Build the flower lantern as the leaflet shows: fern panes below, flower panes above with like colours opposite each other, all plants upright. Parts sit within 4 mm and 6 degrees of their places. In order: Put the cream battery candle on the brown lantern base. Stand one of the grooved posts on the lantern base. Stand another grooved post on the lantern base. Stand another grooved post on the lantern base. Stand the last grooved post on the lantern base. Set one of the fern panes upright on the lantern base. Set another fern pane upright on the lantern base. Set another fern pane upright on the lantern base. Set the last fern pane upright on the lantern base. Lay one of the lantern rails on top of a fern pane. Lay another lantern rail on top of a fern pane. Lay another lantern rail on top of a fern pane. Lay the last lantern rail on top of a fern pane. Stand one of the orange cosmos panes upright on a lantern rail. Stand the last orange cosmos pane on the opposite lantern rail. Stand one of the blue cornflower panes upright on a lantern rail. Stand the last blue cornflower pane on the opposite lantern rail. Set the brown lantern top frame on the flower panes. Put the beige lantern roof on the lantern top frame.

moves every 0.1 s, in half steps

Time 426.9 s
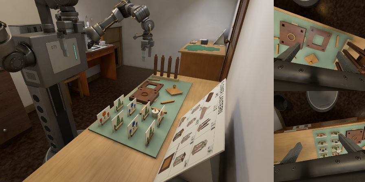C528 R434540418500600500539500592110e374458385 L518572510500600500538500592110e481492560

hold
R500496500 L500494500
R500482500e500484500 L500482500e500484500
R500466500e500466500 L500466500e500466500
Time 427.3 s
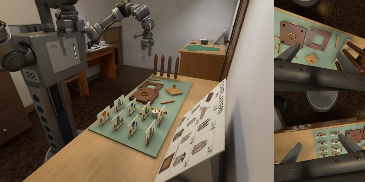C528 R434537418500600500539500592110e373457385 L518570510500600500538500592110e481491559

R500450500e499452502 L500450500e500452500
R498444499e496450502 L497444501e498448499
R498446499e496452502 L498446499e498450499
R498450499e499454502 L500450500e498452499
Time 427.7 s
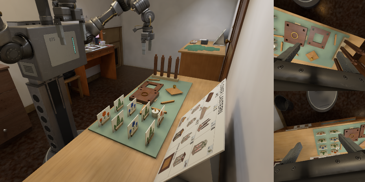C528 R434527418500600500539500592110e373447386 L518559510500600500538500592110e480481559

R500454500e500456500 L500454500e500454500
R500456500e500454500 L500456500e500456500
R500458500e501454498 L500456500e502456501
R500462500e504454498 L500460500e502458501
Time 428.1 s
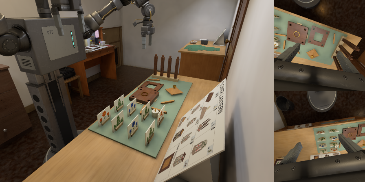C528 R434518418500600500539500592110e373439386 L518550510500600500538500592110e480473559

R500472500e508462496 L500472500e503464502
L500488500
R500496500
hold
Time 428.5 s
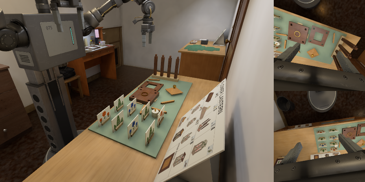C528 R434516418500600500539500592110e374434385 L518548510500600500538500592110e481468559

hold
hold
hold
B506500503
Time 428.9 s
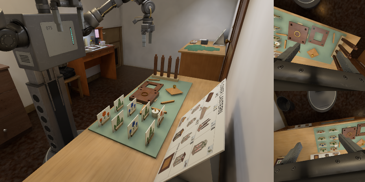C528 R434515418500600500539500592110e374434385 L518548510500600500538500592110e481468559

B520500509
B535501516
B546501521
B550501522
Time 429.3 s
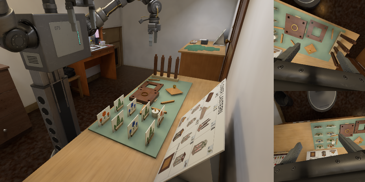C528 R452515416500600500534500594110e390434381 L531548512500600500534500594110e490468560

R507502500 B545501520
B533501516
B516500507
hold
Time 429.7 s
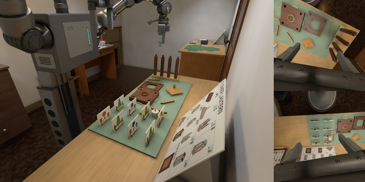C528 R467516415499600500530500595110e409434377 L542549514499600500530500595110e500468560

hold
hold
hold
hold
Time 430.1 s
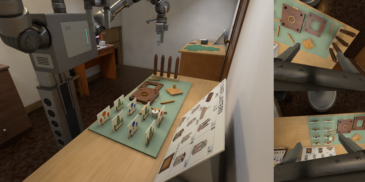C528 R465516415500600500531500595110e408434377 L541548514500600500530500595110e499468560

hold
hold
hold
hold
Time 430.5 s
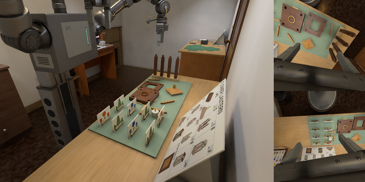C528 R464515415500600500531500595110e408434377 L540548514500600500530500595110e499468560

hold
R512512501500510500460e521508490
R519524501500522500460e542518480
R524536500500534500460e562530472
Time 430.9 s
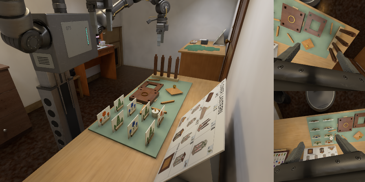C528 R467518415500600500539500592086e412435375 L541548514500600500530500595110e499468560

R529542500500540500465e563532477
R532546500500542500500
R533548501500542500500
R532546502500542500500
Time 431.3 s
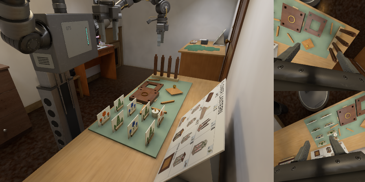C528 R473526415500600500561500579058e423441373 L541548514500600500530500595110e499468560

R531546501500542500500
R531546501500542500500
R533546501500542500500
R533546501501542498500
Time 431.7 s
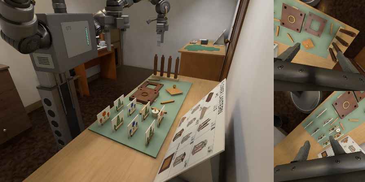C528 R480536415499600500583501556058e433446373 L541548514500600500530500595110e499468560

R533546501501542498500
R532546500498542499500
R532546500498544499500
R531546501500544500500
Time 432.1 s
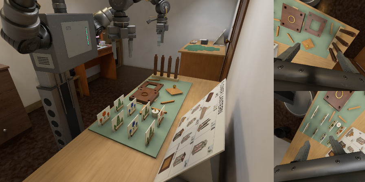C528 R486546415500600500596500529058e442452373 L541548514500600500530500595110e499468560

R532546502500542500500e537530506
R533546501500542500500e538530508
R532546500501542498500e536530507
R532546500501542498500e535534505
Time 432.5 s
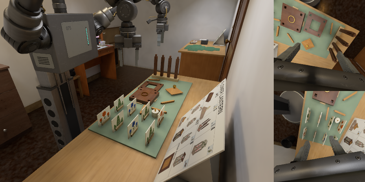C528 R492555415499600500600501501058e449458375 L541548514500600500530500595110e499468560

R531546501498542499500e537538506
R532546502498542499500e537540506
R533546501500542500500e534538506
R533546501500542500500
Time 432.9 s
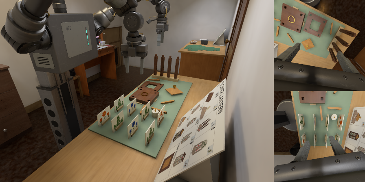C528 R499564416499600500596501472058e457466376 L541548514500600500530500595110e499468560

R533546501501542498500
R532546500499544497500
R532546500500544500500
R531546501500542500500
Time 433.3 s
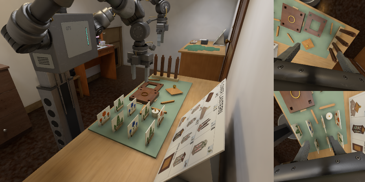C528 R505573416499600500584501445058e463474377 L541548514500600500530500595110e499468560

R532546502500540500500
R532546502498542499500
R533544501498542499500
R532546500501542498500
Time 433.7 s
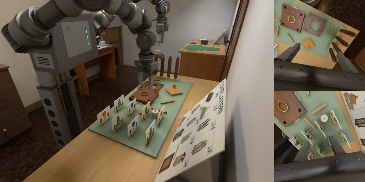C528 R512582416499600500565500424058e469483380 L541548514500600500530500595110e499468560

R532546500501542498500
R532546500500542500500
R531546501500542500500
R532546502498542499500
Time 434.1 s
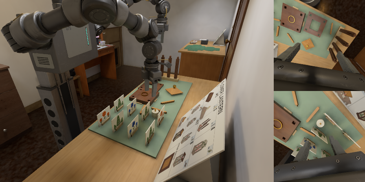C528 R518591416499600500540501408058e473493382 L541548514500600500530500595110e499468560

R532546502498542499500
R533544501498542499500
R532544500501542498500
R524536500501534498500
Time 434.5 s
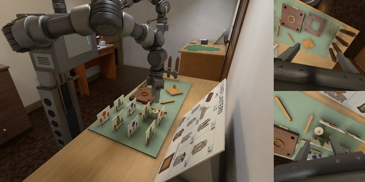C528 R524600416500600500512500401058e477502386 L541548514500600500530500595110e499468560

R517528500500524500500
R510514499498514499500
R504506501
hold
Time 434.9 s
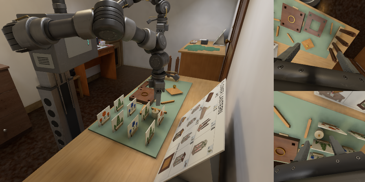C528 R526603416500600500504500400058e478506388 L541548514500600500530500595110e499468560

hold
hold
R494520501
R492542502
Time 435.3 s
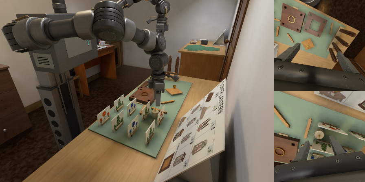C528 R526605416500600500504500400058e478507387 L541548514500600500530500595110e499468560

R492566502
R497574501
R499574502
R500562500
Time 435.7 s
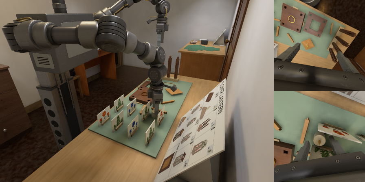C528 R525618417500600500504500400058e479517389 L541548514500600500530500595110e499468560

R500538500
R500518500
R500506500
hold
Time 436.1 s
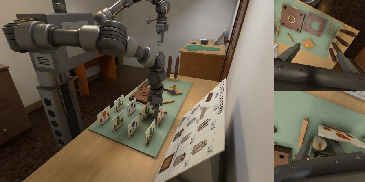C528 R525623417500600500504500400058e479521390 L541548514500600500530500595110e499468560

hold
R498500499502500501460
R498500499502500501460
R500500500500500500460
R500500500500500500460
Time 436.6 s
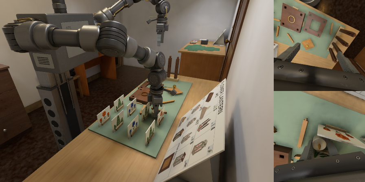C528 R525623417500600500504500400037e479521389 L541548514500600500530500595110e499468560

hold
hold
hold
hold
R500472500
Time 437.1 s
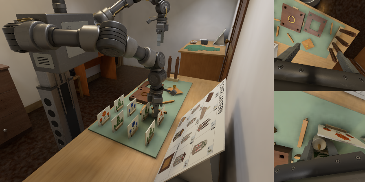C528 R525623417499600500504500400036e479521389 L541548514500600500530500595110e499468560

R501442498e497448493
R501410498e493426488
R497396501500500500500
R497388508
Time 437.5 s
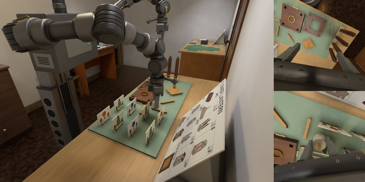C528 R525605417500600500504500400036e478509387 L541548514500600500530500595110e499468560

R495392518
R488412547
R482438577
R475466601
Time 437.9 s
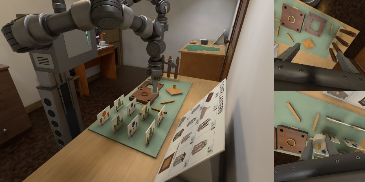C528 R523591425500600500504500400036e476497390 L541548514500600500530500595110e499468560

R472488609
R474506610
R474520608
R476534604
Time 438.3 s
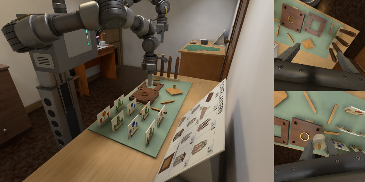C528 R518591446500600500504500400036e478498404 L541548514500600500530500595110e499468560

R475546599
R479560589
R481572574
R489570545
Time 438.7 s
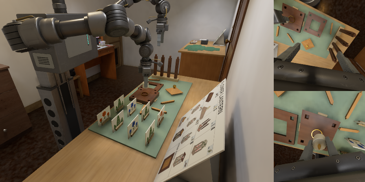C528 R513604465499600500504500400036e480508418 L541548514500600500530500595110e499468560

R494558520
R499534504
hold
hold
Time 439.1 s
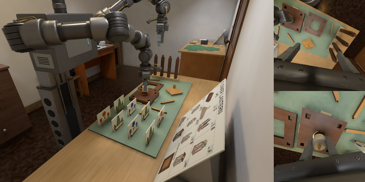C528 R513610466500600500504500400036e480514421 L541548514500600500530500595110e499468560

hold
R497514501
R497530501
R497534501
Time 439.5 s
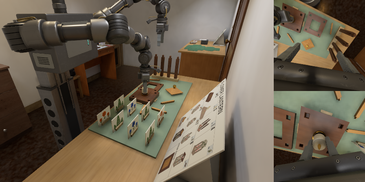C528 R513612466500600500504500400036e480516421 L541548514500600500530500595110e499468560

R500526500
R498518499
R498510499e502514497
R498504499e501512496
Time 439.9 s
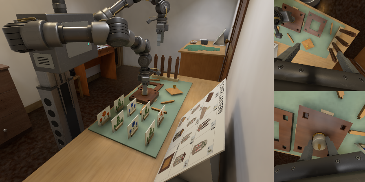C528 R513616466500600500504500400036e480519422 L541548514500600500530500595110e499468560

hold
R500500500
hold
hold
R500500500500500500522
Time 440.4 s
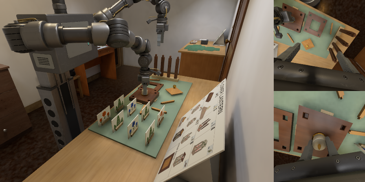C528 R513617466500600500504500400036e480520421 L541548514500600500530500595110e499468560

hold
hold
hold
hold
hold
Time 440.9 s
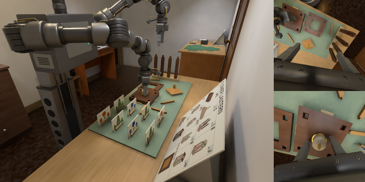C528 R513617466500600500504500400058e480520422 L541548514500600500530500595110e499468560

R500484500 L513506506500502500460
R500454500 L535520519500504500460
R496422488 L561534534500508500460
R491404470 L580546546500510500500
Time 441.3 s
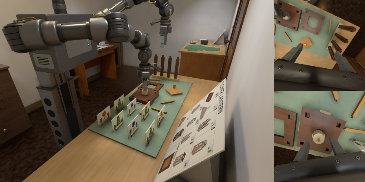C528 R512606465500600500504500400058e480514419 L549552519499600500534501594089e502471559

R485404444 L591552551500512500460
R476412421 L595554552501512498460
R471426403 L598554551501512498468
R469436392 L597554553501512498500
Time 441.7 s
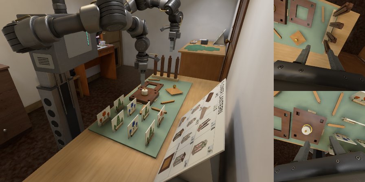C528 R508590450501600500504500400058e479501402 L567563529499600500541501591046e509480553

R468446389e472440395 L586548548501512498500e544570445
R467452388e462432399 L568538539501510498500e537568448
R465454387 L545526526
R463458386 L521512512
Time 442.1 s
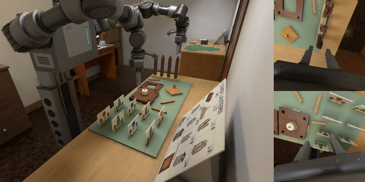C528 R502580428500600500504500400058e472489382 L579570536499600500546501589038e516492542

R463460383
R464464382
R464466384
R464468384e429474412
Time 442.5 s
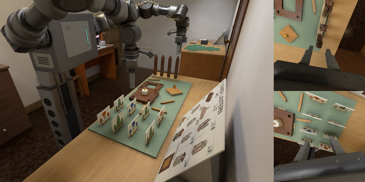C528 R495573405500600501504501400058e461484361 L579570536499600500546500589038e516493541

R466468386
R465470383
R464472382
R464474382e416472441
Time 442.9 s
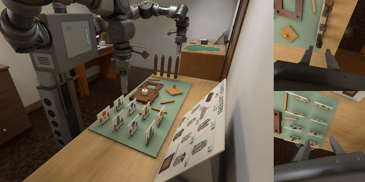C528 R488568382500600501504501400058e445481345 L579570536499600500546500589038e516493541

R465474383e415470450
R464472384e419480453
R464474384e423498450
R465476383e426502455
